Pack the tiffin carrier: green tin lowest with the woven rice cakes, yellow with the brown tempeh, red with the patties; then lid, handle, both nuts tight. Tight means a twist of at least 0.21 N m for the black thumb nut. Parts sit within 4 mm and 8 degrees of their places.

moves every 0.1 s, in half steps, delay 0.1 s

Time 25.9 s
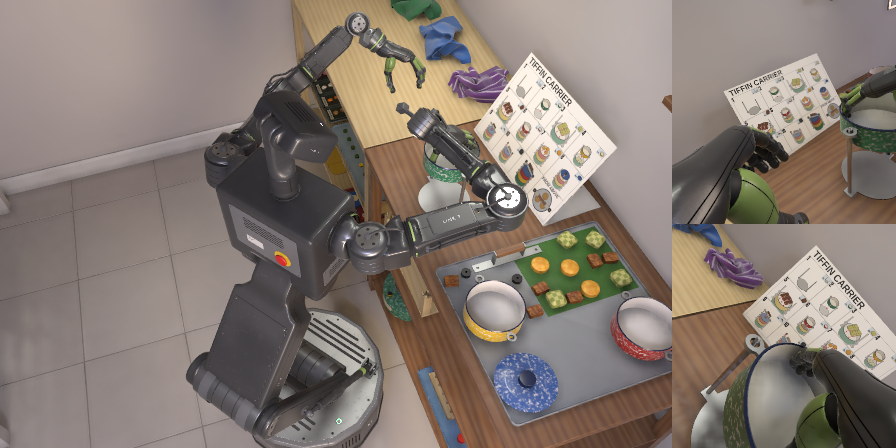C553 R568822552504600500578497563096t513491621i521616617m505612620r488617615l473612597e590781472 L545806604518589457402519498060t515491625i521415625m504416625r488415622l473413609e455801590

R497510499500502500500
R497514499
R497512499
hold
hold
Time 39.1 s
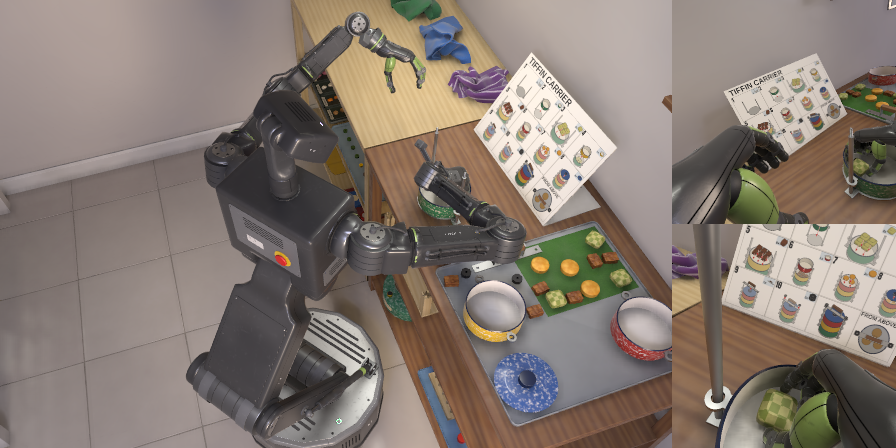C553 R574859557492593537594495533027t515518624i516576626m506544566r490542558l478541553e591803464 L545806604518589457402519498060t515491625i521415625m504416625r488415622l473413609e455801590

R494444492m500500505l500500503
R495426489t500495500i500505500r500501503l500500502
R509414496497500499500m500499502r500500502l500500502e504456494
R530408504493498499500r500500502l500500501e504448498
R552416504490498498500t500498500i499502500m500500501e502454490 Le502500499
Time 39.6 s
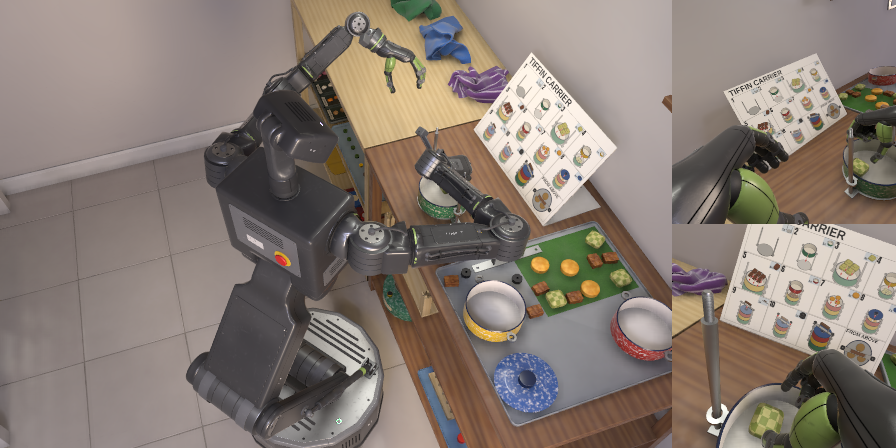C553 R574843556492593536594495533032t515514624i516580626m506544573r490540564l478540557e592796462 L545806604518589457402519498060t515491625i521415625m504416625r488415622l473413609e455801590

R568434491488498497500r500500501l501499502e502468475
R579460466488498497500e504480453
R580486444488496498500l501499501
R580498433490496498500
R581504430489498496500
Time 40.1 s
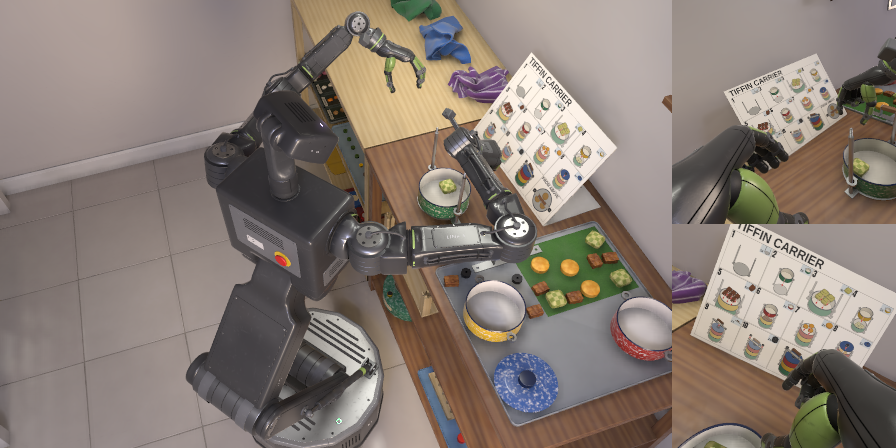C553 R593829550494596526593496536035t515513624i515582626m506544574r490540566l479539560e593788453 L545806604518589457402519498060t515491625i521415625m504416625r488415622l473413609e455800590

R579502431489498496500
R577502432489498496500
R577500432489498496500e491500447
R578500434490498498500e490494456
R580502433490498498500
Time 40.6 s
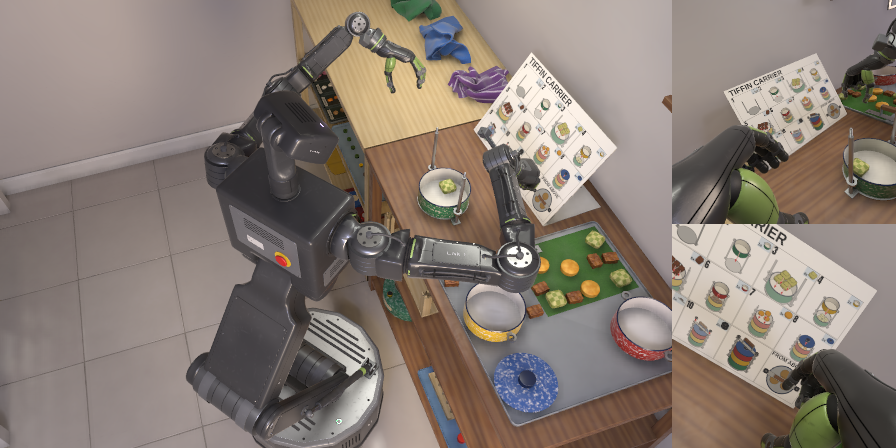C553 R616830531497599516592496538035t515512624i515582626m506544574r490540566l479539560e591789436 L545806604518589457402519498060t515491625i521415625m504416625r488415622l473413609e455801590

R577504432489498496500
R577502432489498496500
R577502432489498496500
R577506432489498496500
R577508432491498495500
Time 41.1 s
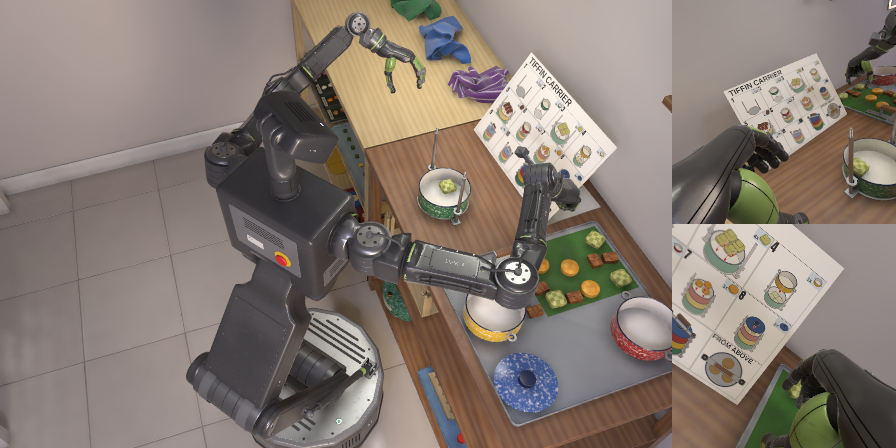C553 R639832513500600506591498541035t515512624i515582626m506544574r490540566l479539560e589790427 L545806604518589457402519498060t515491625i521415625m504416625r488415622l473413609e455800590

R578512434491498495500
R578516434489498496500
R576520435489498496500
R575522435489498496500
R574522434489498496500e507498521 Le504500498
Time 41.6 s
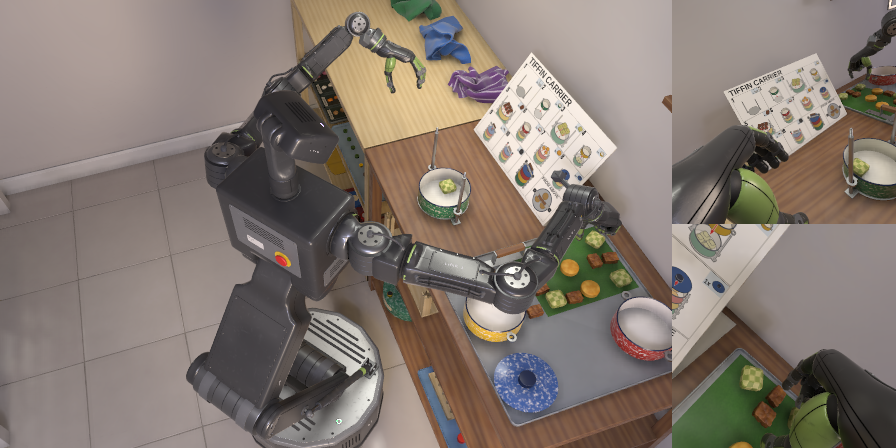C553 R661837495503600497591499543035t515512624i515582626m506544574r490540566l479539560e588791425 L545806604518589457402519498060t515491625i521415625m504416625r488415622l473413609e455800590

R573524436489498496500
R565528444491498495500
R552534454493498494500
R529532472
R509526490
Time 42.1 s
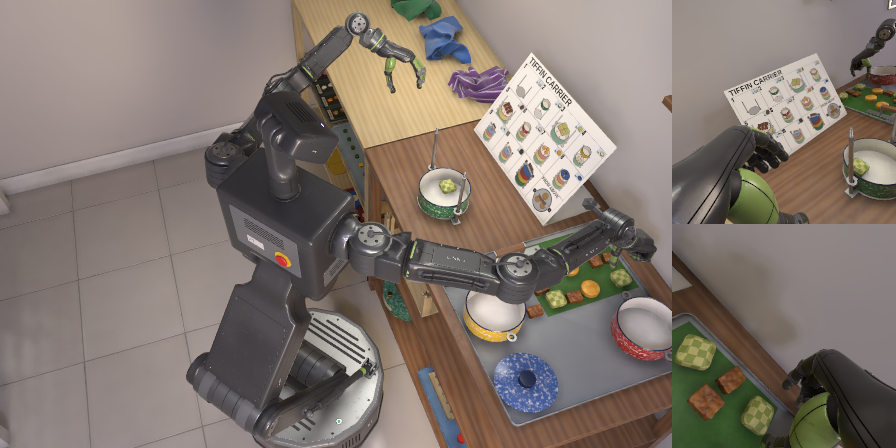C553 R680845479506599488590500544035t515512624i515582626m506544574r490540566l479539560e591793433 L545806604518589457402519498060t515491625i521415625m504416625r488415622l473413609e455801590

R499514498499500498500
hold
hold
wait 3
R496496502
R494496502
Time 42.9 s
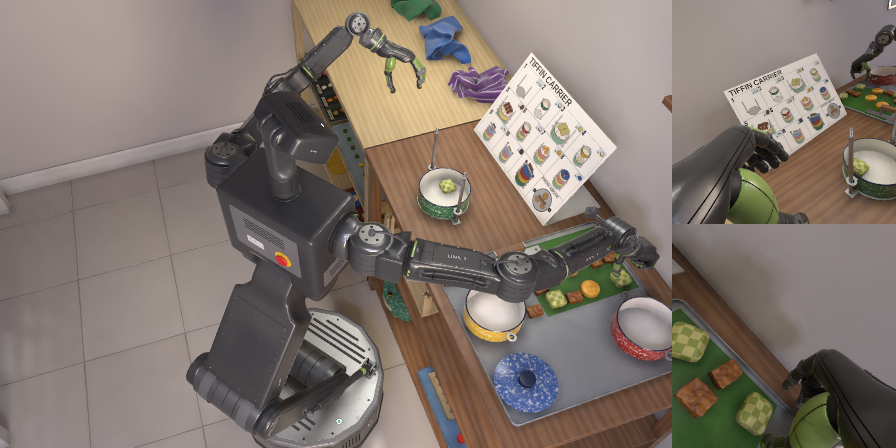C553 R682850477507599488590499544035t515512624i515582626m506544574r490540566l479539560e591794434 L545806604518589457402519498060t515491625i521415625m504416625r488415622l473413609e455801590

hold
hold
hold
R497508499500502500500
R497522499500504500500t500504500i500496500
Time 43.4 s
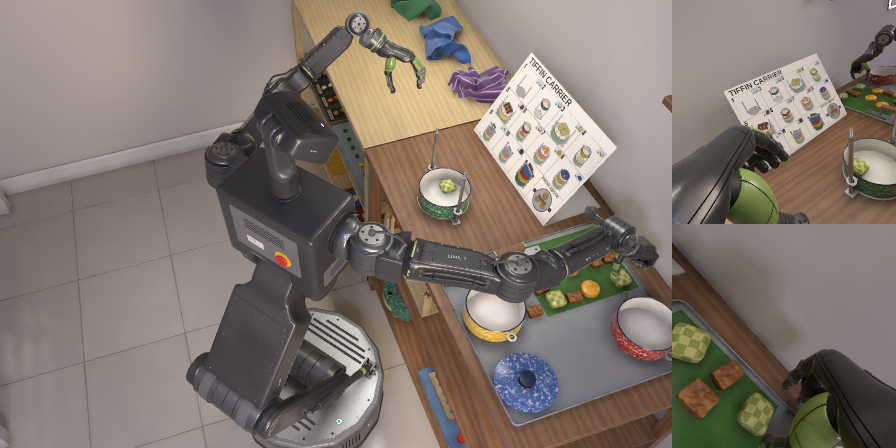C553 R682850478507599488590499544035t515512624i515582626m506544574r490540566l479539560e591794434 L545806604518589457402519498060t515491625i521415625m504416625r488415622l473413609e455801590

R496534502500506500500t500505500m500500499
R496540502498506501500t500503500m500499500
R496534502500504500500t500504500i501496500
R496524500i500494500m500500501
R496512500t500504500i500494500
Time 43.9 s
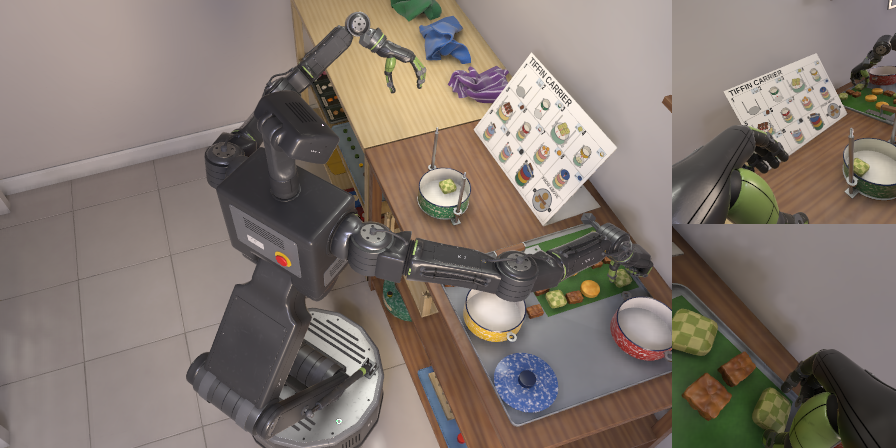C553 R682860478505599487591500540026t515518624i515575626m506543574r490540566l479539560e591798436 L545806604518589457402519498060t515491625i521415625m504416625r488415622l473413609e455801590

R496506500t500504500i500494500
Rt500502500i500496499
Rt500506499i501492498m500500497r500501498l500500498
Rr500500497
Rt501508499i501492499m500500497l500500497
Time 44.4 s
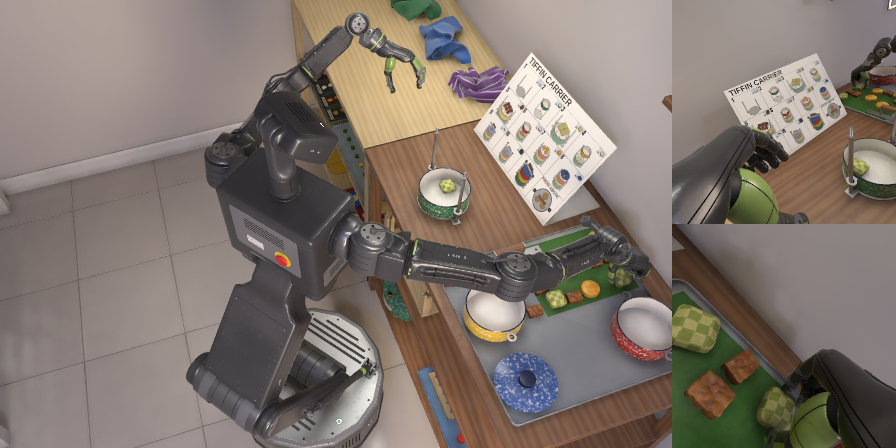C553 R682861478505599488591500540024t515519624i515572625m506544573r490540565l479539559e591798437 L545806604518589457402519498060t515491625i521415625m504416625r488415622l473413609e455801590

R497496499m500500497r500500497
R494482502m500500497r500500497l501501498
R490468507m500500497l501501498
R468460522499502498500m500500497r500500497l500501498
R446460541
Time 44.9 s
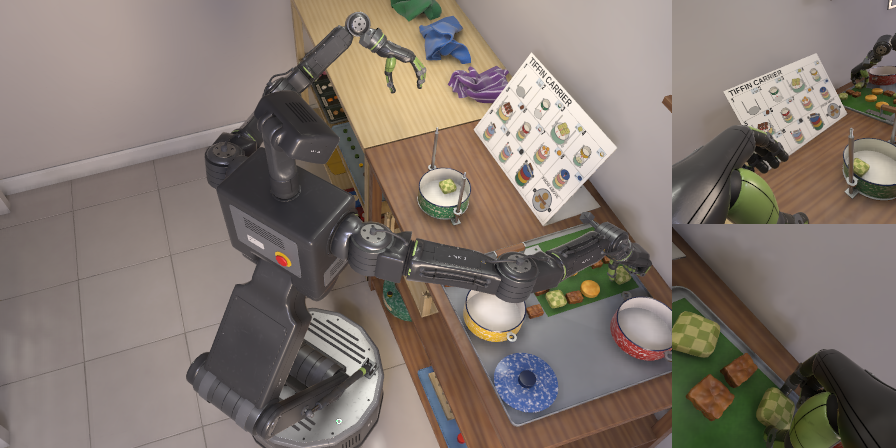C553 R680857479506599488592500540022t515520624i515571625m507544568r491540561l479540555e591797436 L546806604518589457402519498060t515491625i521415625m504416625r488415622l473413609e455801590

R430466556500502500500t500506499m500500497r499501498l500500498e497478477
R423472564
R418476568t500508499i500493499m500501498l500501498
R418478568498502501500r500501499
R417478564
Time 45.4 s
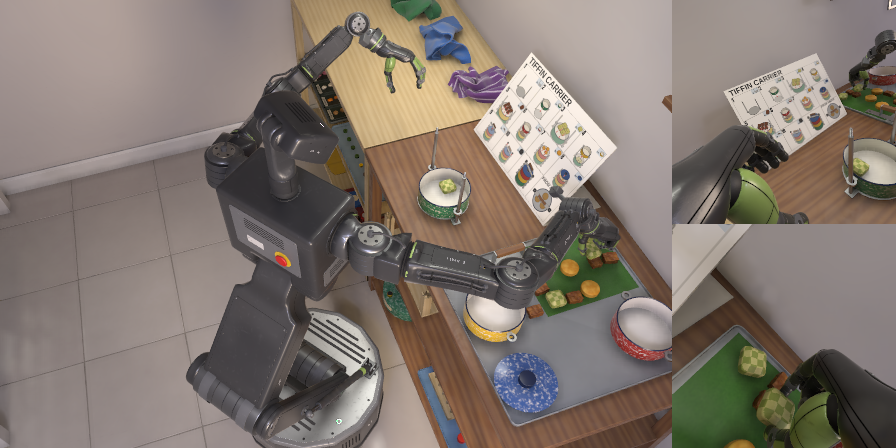C553 R661850495506599487592499539021t515521624i515570625m507544565r490541558l478541552e590793429 L545806604518589457402519498060t515491625i521415625m504416625r488415622l473413609e455801590

R414476563
R413476561
R413478561501502502500
R410480560e507490532
R411480556e507488536
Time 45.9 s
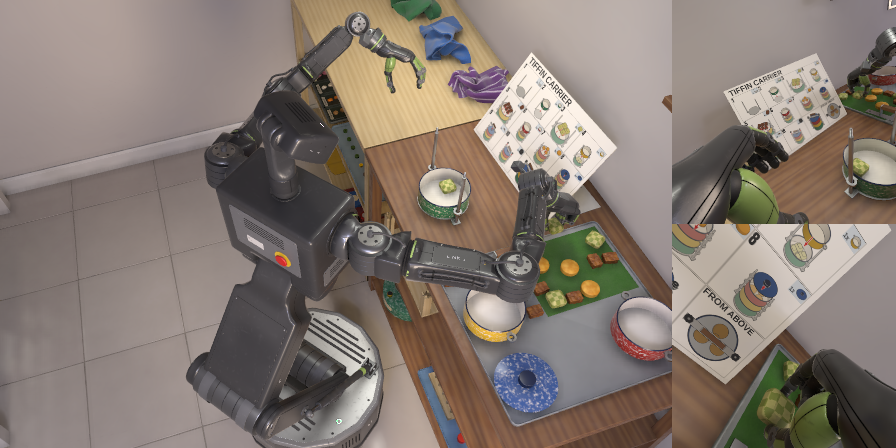C553 R638845512506599487593499537020t515522624i514570625m507545564r490542557l478541552e591792432 L545806604518589457402519498060t515491625i521415625m504416625r488415622l473413609e455801590

R408480555498502501500e507488543
R408480555
R408478555
R408478555500500500500
R409482552500502500500
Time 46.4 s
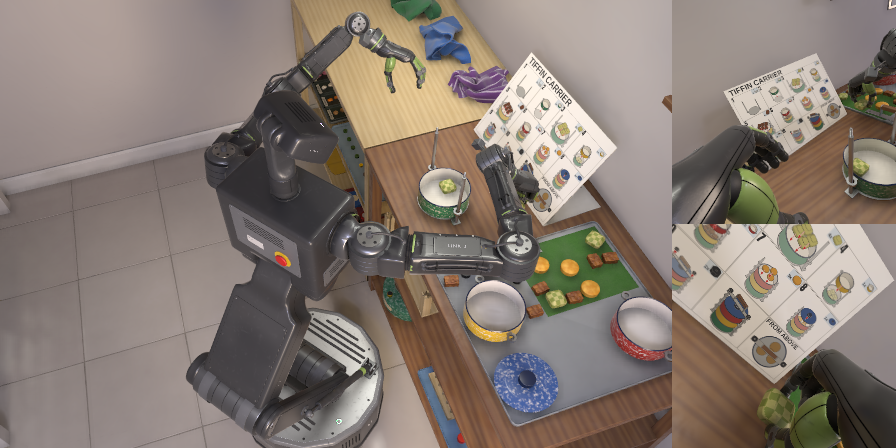C553 R614840527505599487593500536020t515522624i514570625m507545564r490542557l478541552e593789444 L545806604518589457402519498060t515491625i521415625m504416625r488415622l473413609e455801590

R410482554e500486572
R407482553
R407486551
R403500544500502500500
R403512537
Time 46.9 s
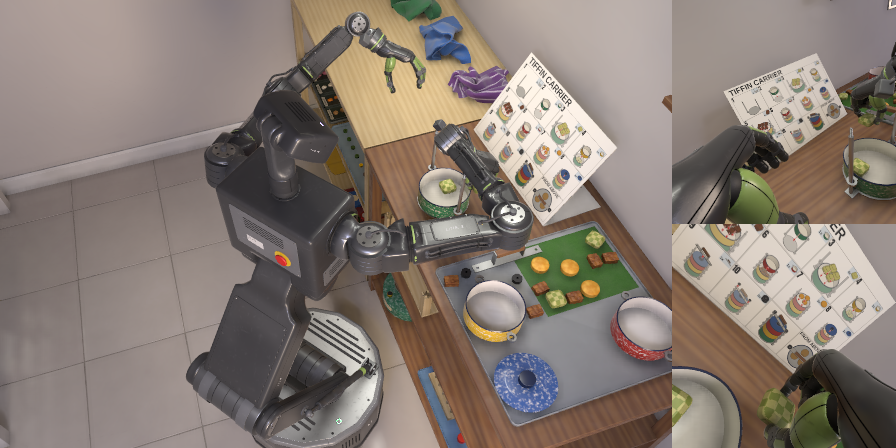C553 R589836540505599487594500535020t515522624i514570625m507545564r490542557l478541552e592787463 L545806604518589457402519498060t515491625i521415625m504416625r488415622l473413609e455801590

R411522525e483508568
R424528515e481496558
R446526506500502500500e484490544
R466516502e490486526
R483506501e495490513
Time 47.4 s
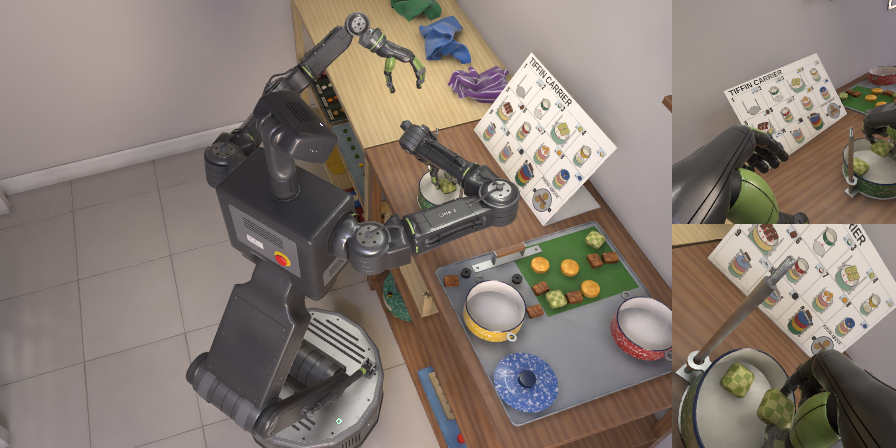C553 R569843545505599487594500534020t515522624i514570625m507545564r490542557l478541552e588787479 L545806604518589457402519498060t515491625i521415625m504416625r488415622l473413609e455801590

Re498498505
R499498498t499506499i502493499r500501500
hold
hold
hold
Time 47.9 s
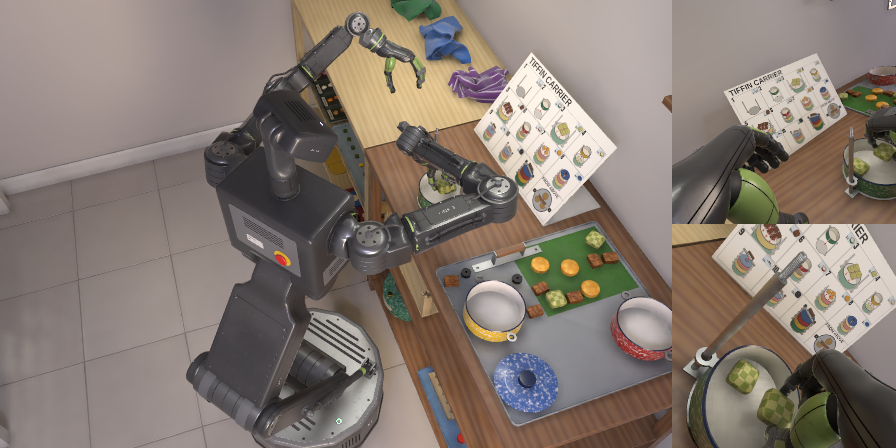C553 R568844545505599487594500534020t514522624i516570626m507545564r490542557l478541552e588786481 L545806604518589457402519498060t515491625i521415625m504416625r488415622l473413609e455800590

hold
hold
R501498497
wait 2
Rt501506499
hold
R497500499
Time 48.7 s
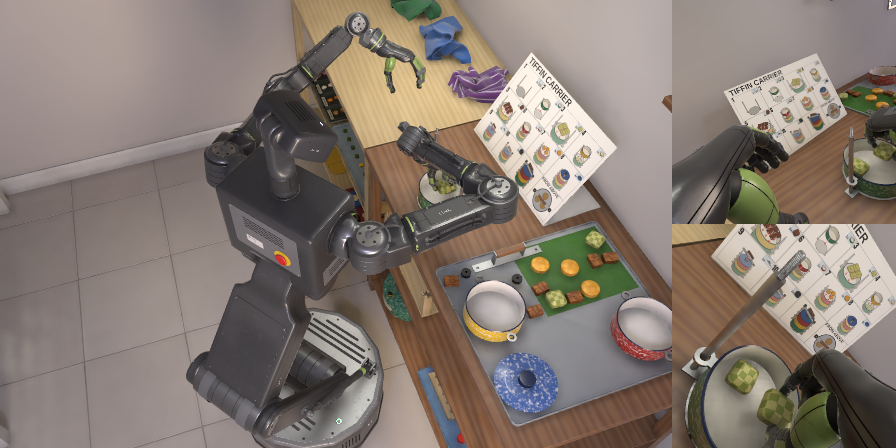C553 R568844545505599487594500534020t514522624i516570626m507545564r490542557l478541552e588786481 L545806604518589457402519498060t515491625i521415625m504416625r488415622l473413609e455800590

R497510497
R496522495
R496536491
R495544489499500498500t502506499
R495542489
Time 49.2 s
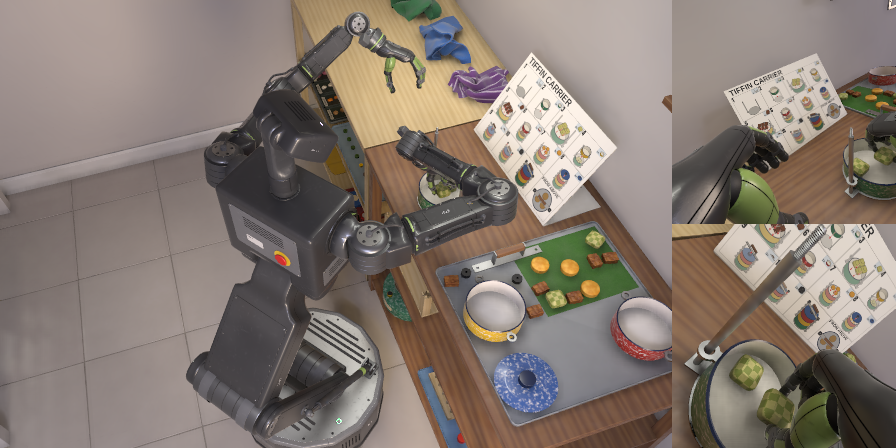C553 R568850544505599487594500534020t514522624i516570626m507545564r490542557l478541552e588790481 L545806604518589457402519498060t515491625i521415625m504416625r488415622l473413609e455800590

R494534492e500514504
R495524493e499506503
R496518495t500505499i500495499
R497510497t500502500i500498500
R498506496t500499500i500501500
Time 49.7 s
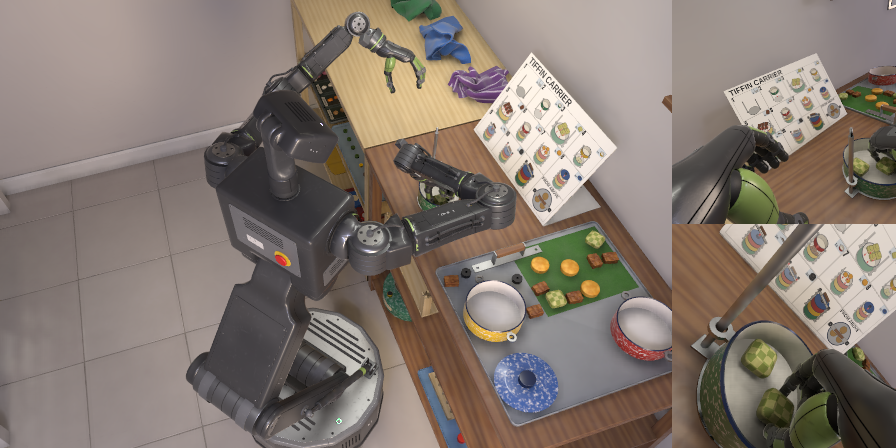C553 R567858543505599487594500534020t516522624i516570626m507545564r490542557l478541552e588792481 L545806604518589457402519498060t515491625i521415625m504416625r488415622l473413609e455801590

Rt500497500i500503500
Rt500495500i500505500
Rt500494500i500507500m500499504r500498503l500500502
Rt500498500i500504500m500499507r500498504l500499503
Rm500499507r500497504
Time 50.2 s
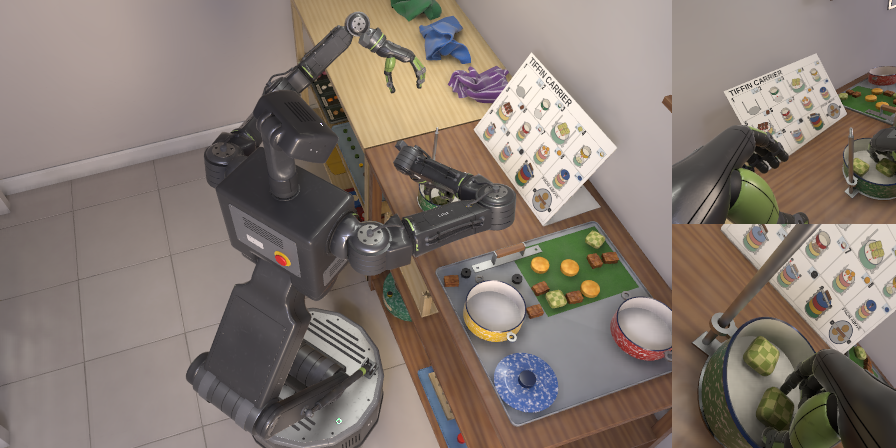C553 R567859542505599487594500534027t516518624i515575626m507544565r490542558l478541552e588793481 L545806604518589457402519498060t515491625i521415625m504416625r488415622l473413609e455801590

R497494499t499499500m500500505r500498503l501497504
R498480501m500500503r500500502l501498503
R499462503r500500502l501499503
R501442506m500500501r500500502
R506424513500498500500t500494500i500505500r500500502
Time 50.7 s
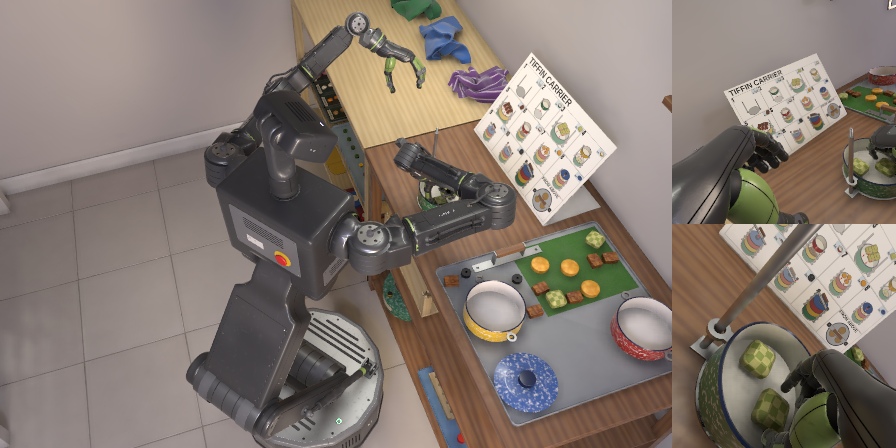C553 R567855543505599487594500534029t515516624i515577626m506543573r490539563l479538557e588791481 L545806604518589457402519498060t515491625i521415625m504416625r488415622l473413609e455801590

R520410507498494501500t500491500i500509500l500500501
R533404495497488499500r500501501e509448461
R543410473497484499500l500500501e514454437
R548424449497480499500e515468418
R546454424497480497500e518490394
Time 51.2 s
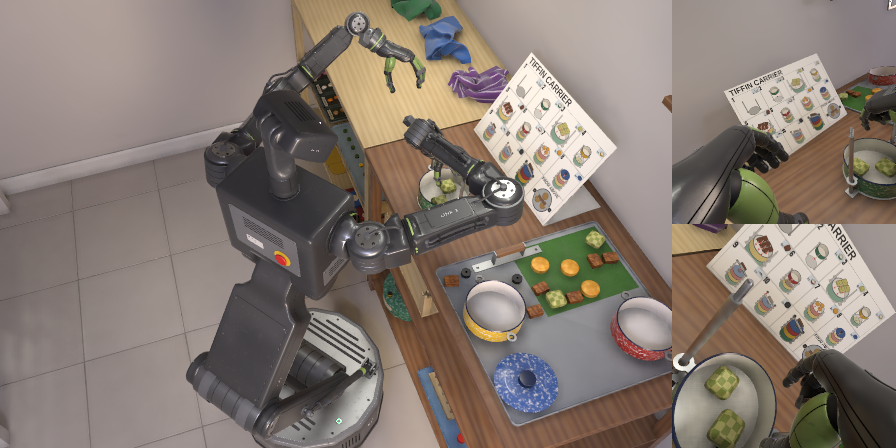C553 R574833542507599486591499541042t515508625i515586626m506543574r490540565l479539559e590780473 L545806604518589457402519498060t515491625i521415625m504416625r488415622l473413609e455801590

R542480406497480497500e511502380
R536494397497480497500e503514370
R536496395497482497500
R534496396497482497500
R535498398497482499500
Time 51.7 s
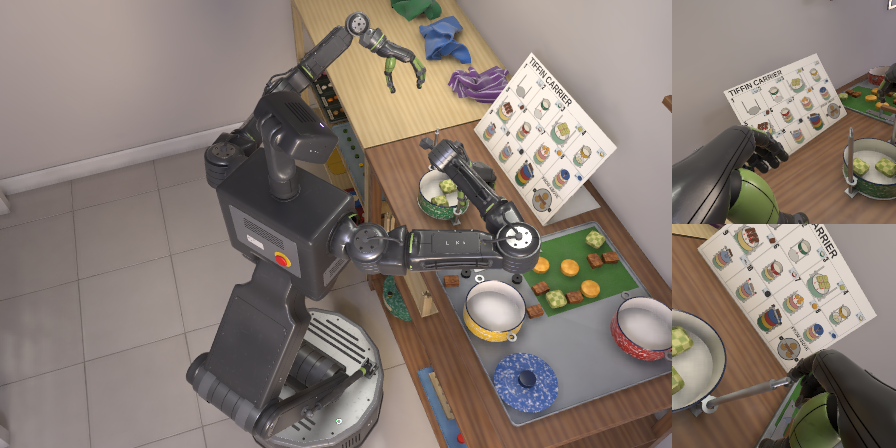C553 R586826518513598485582498557042t515507624i515586626m506543574r490540566l479539559e591781440 L545806604518589457402519498060t515491625i521415625m504416625r488415622l473413609e455801590

R535500398496482500500
R536500397495480498500
R544504400497480497500
R551510406497480497500
R559520414497480497500
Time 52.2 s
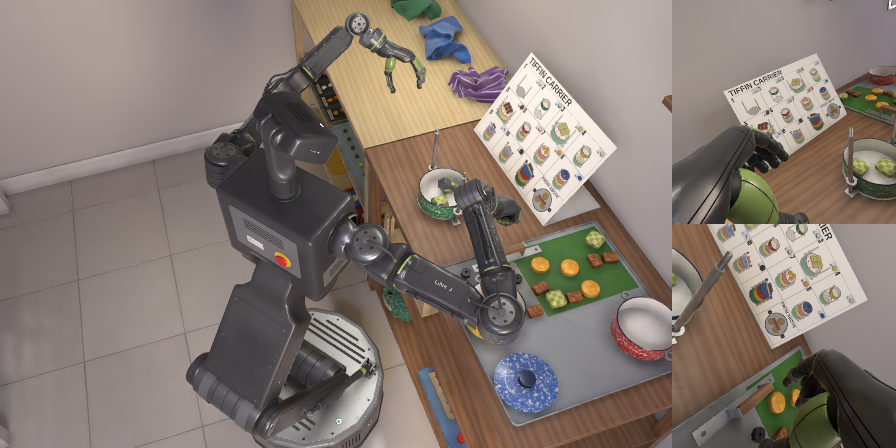C553 R598827490518597484570498571042t515507624i515586626m506543574r490540566l479539559e577793404 L545806604518589457402519498060t515491625i521415625m504416625r488415622l473413609e455801590

R567526423497480497500e432532438
R576532433497480497500e450528459
R580538442497480497500
R583544445497480497500
R581542450498480494500
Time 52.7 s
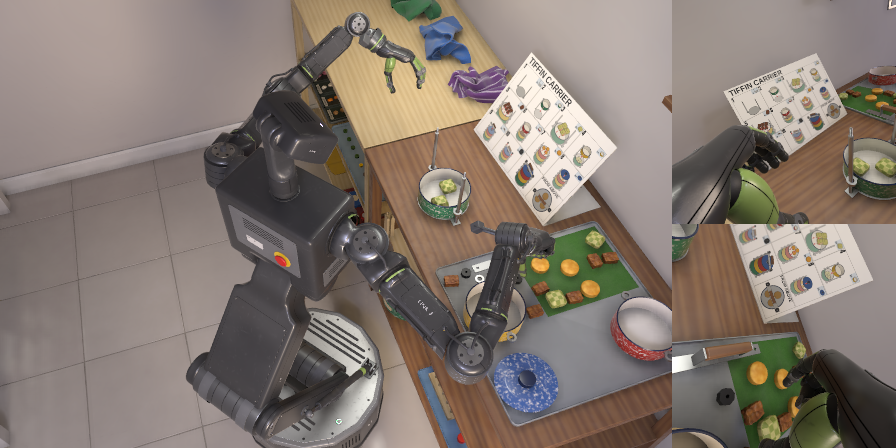C553 R618835470523596485556500583042t515507624i515586626m506543574r490540566l479539559e561800389 L545807604518589457402519498060t515491625i521415625m504416625r488415622l473413609e455801590

R572546456498484494500
R557548467498488496500e506500504
R533540479499492498500e507506506
R512530493499496498500
R499516498
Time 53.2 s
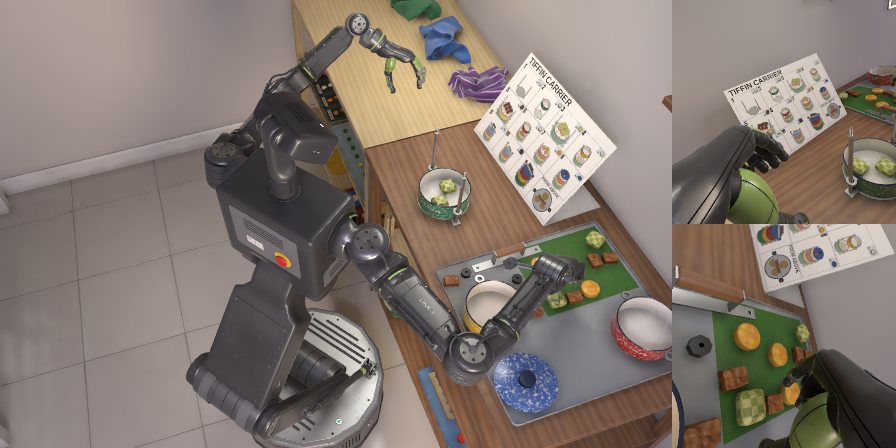C553 R636848460527595486545500589042t515507624i515586626m506543574r490540566l479539559e561800390 L545806604518589457402519498060t515491625i521415625m504416625r488415622l473413609e455801590

hold
hold
hold
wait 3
R496496502
hold
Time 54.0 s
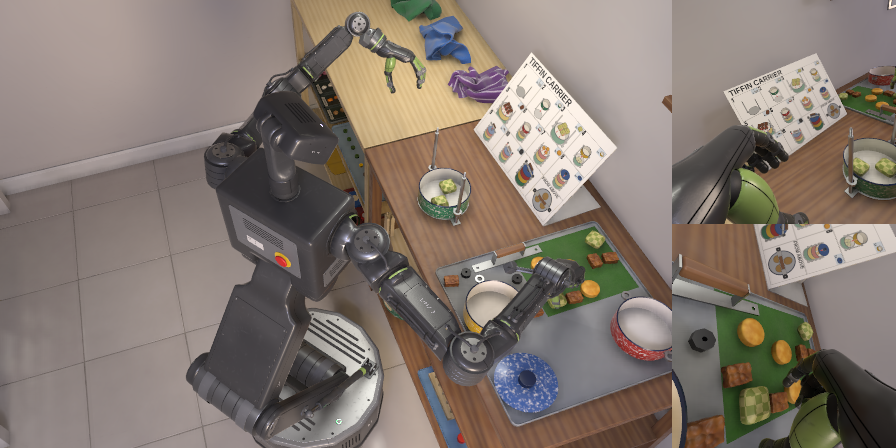C553 R637850460528595486544500590042t515507624i515586626m506543574r490540566l479539559e561800390 L545806604518589457402519498060t515491625i521415625m504416625r488415622l473413609e455801590

hold
hold
R499508503500502500500
R501520506t500504500i500497500
R501532506500504500500
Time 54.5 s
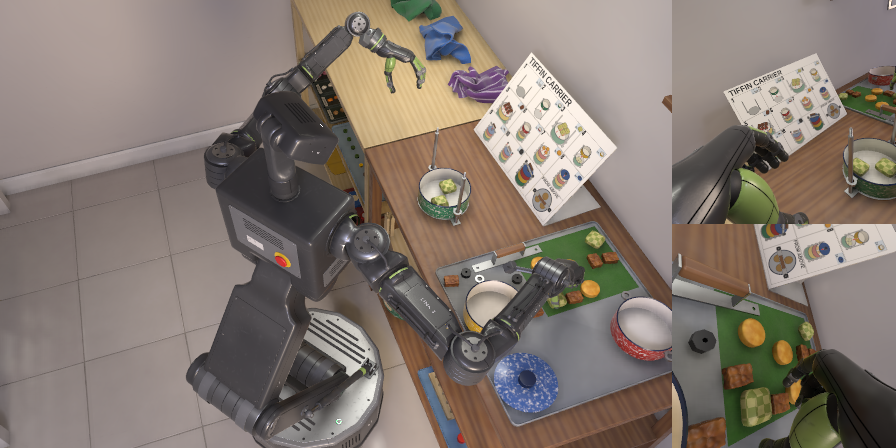C553 R637852461528595486545500589042t515507624i515586626m506543574r490540566l479539559e562800390 L545806604518589457402519498060t515491625i521415625m504416625r488415622l473413609e455801590

R502540504i500497500
R499534503t500504500i500497500
R497522499i499497500
R497512499t500503500i499496500
R497506499t500503500i500495500
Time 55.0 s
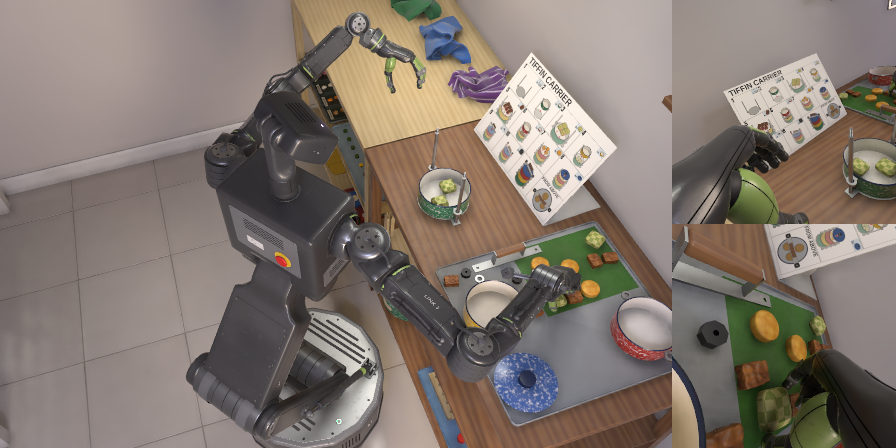C553 R637861462527595486546500589033t515514624i515580626m506543574r490540566l479539559e564799391 L545806604518589457402519498060t515491625i521415625m504416625r488415622l473413609e455801590

Rt500504500i500494500
Rt500499500i500499500
Rt501504499i501495499
Rt501507499i501492499m500500497r500500497l500501498
R498494501i501493499l501500497
R497480503t501508499i501493499m500500497r500500497l501500497
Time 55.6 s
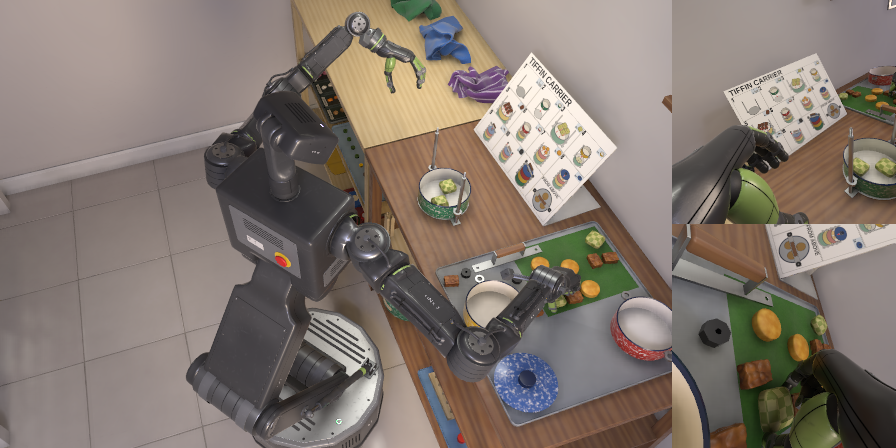C553 R637861462527595486546500589030t515515624i515577625m507543573r490540565l479539559e564799391 L545806604518589457402519498060t515491625i521415625m504416625r488415622l473413609e455801590

R495462509i501493499m500500497r500500497l501500497
R487444525m500500497e504506505
R478430546m500500497r500500497l500500498
R472424562
R470424572m500500497r499501498l500501498
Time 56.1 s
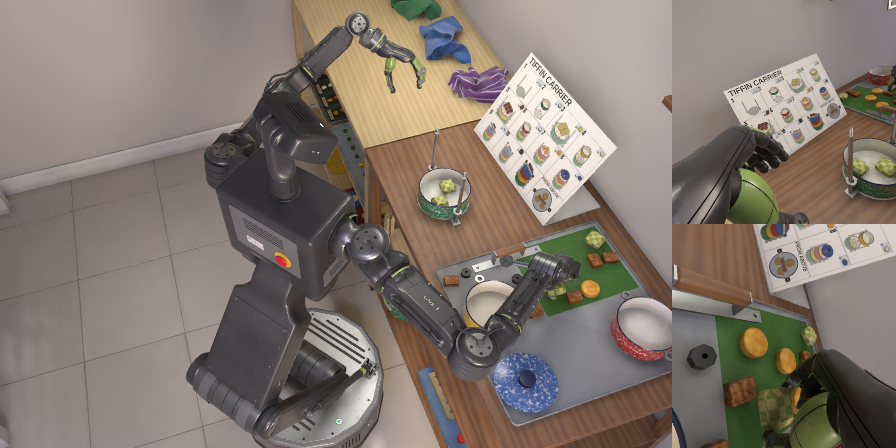C553 R635850467527595486546500589028t515516624i515576625m507543568r491540560l479539555e565799392 L545806604518589457402519498060t515491625i521415625m504416625r488415622l473413609e455800590

R470424578
R469426581500498500500
R470430582t500507500i500493500m500501499r500501499l500501499
R474436585500498500500
R475440589
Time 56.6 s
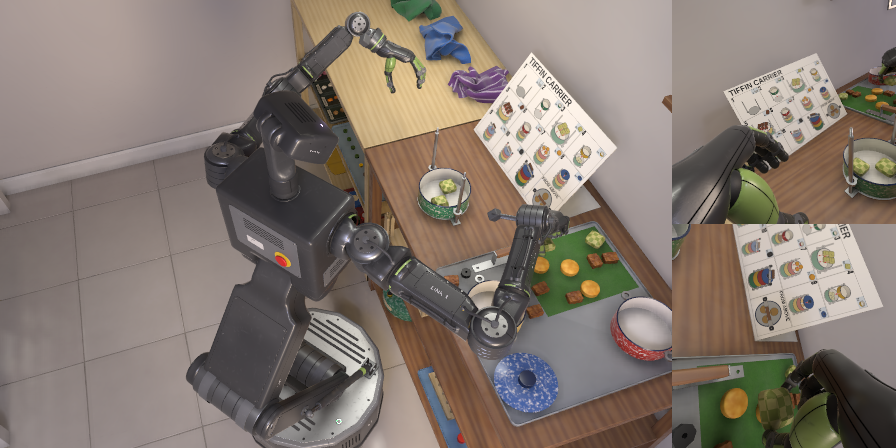C553 R627831488527595486545500589028t515517624i515575625m507544565r490541558l479540553e575794402 L545806604518589457402519498060t515491625i521415625m504416625r488415622l473413609e455801590

R477442595t500508499i501492499r500501499
R481448597499498498500
R481452597e537458586
R477460599e530456590
R470468598e522456593
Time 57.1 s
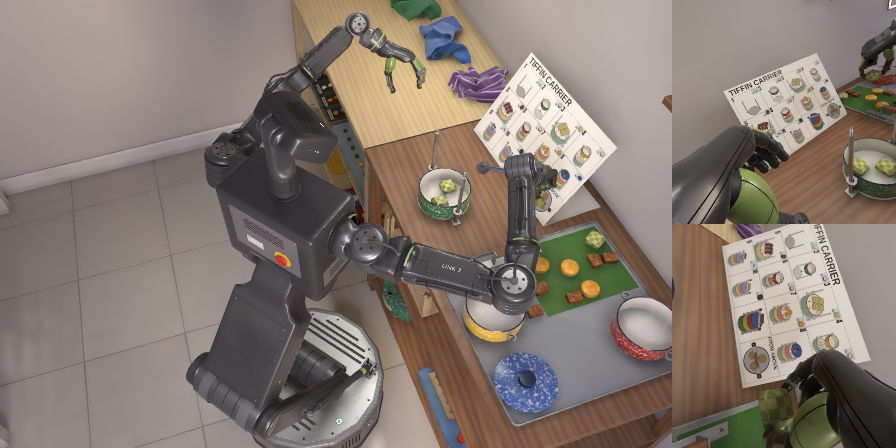C553 R622817514528595486544500590027t515518624i515575626m507544565r490542557l479541552e587785423 L545806604518589457402519498060t515491625i521415625m504416625r488415622l473413609e455800590

R456484595
R442500588502498499500
R429524572
R421542554
R418556537499498498500
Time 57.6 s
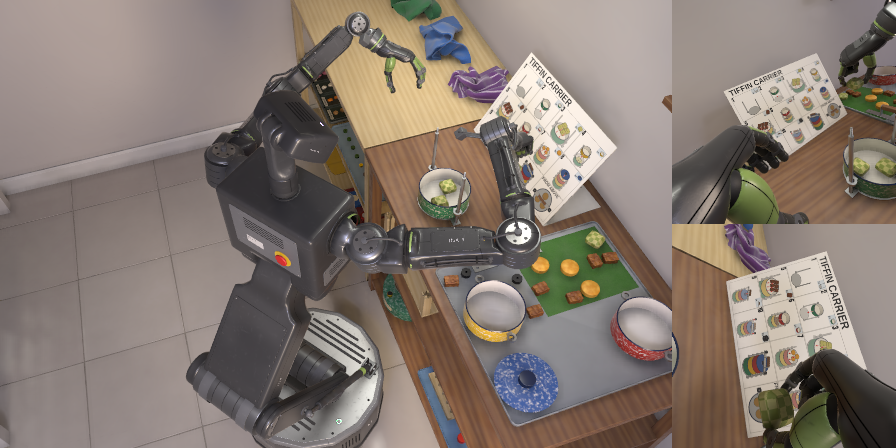C553 R606818539528595486543500590026t515518624i515575626m507544565r490542557l479541552e592777448 L545806604518589457402519498060t515491625i521415625m504416625r488415622l473413609e455801590

R415562526
R416566518e501510543
R418568518e499508548
R422562516500498500500e498514551
R430554515
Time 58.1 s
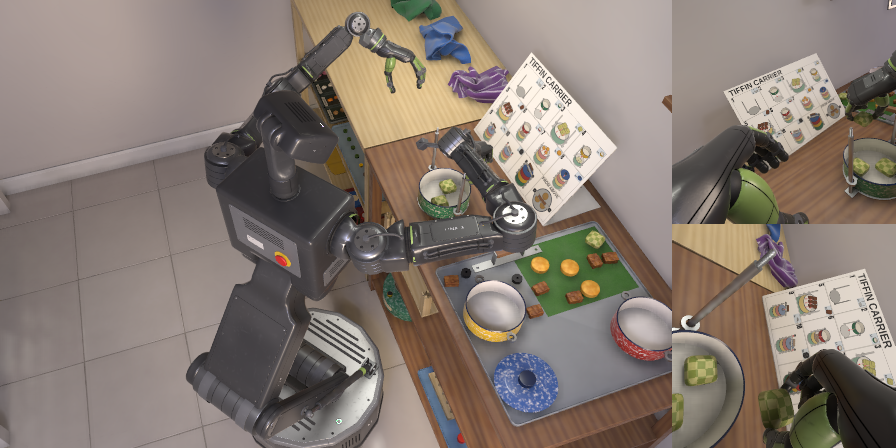C553 R587834546528595486542500591026t515518624i515574626m507544565r490542557l479541552e592780458 L545806604518589457402519498060t515491625i521415625m504416625r488415622l473413609e455801590

R450540511
R467524505
R484510503
hold
hold
